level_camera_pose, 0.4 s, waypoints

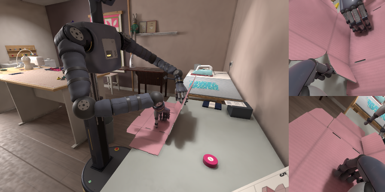R 85 440 678, 0 100 0, 43 -1 90, 70, tips 16 3 125, 21 87 125, 4 88 125, -12 90 122, -28 92 108. L 251 405 897, 1 99 -14, -2 14 99, 96, tips 15 12 123, 21 -105 124, 4 -106 125, -12 -107 121, -28 -105 102. Base. Camera 1316, 0 37 93, 100 1 0
R521610420500600500543499590070t500500500i500500500m500500500r500500500l500500500 L563601474501599486498514599096t500500500i500500500m500500500r500500500l500500500 B500500500

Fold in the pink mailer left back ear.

R521614419499600500544500590070t498505500i500507500m500503501 L555599469500599486498514599096i502499500 B500500501
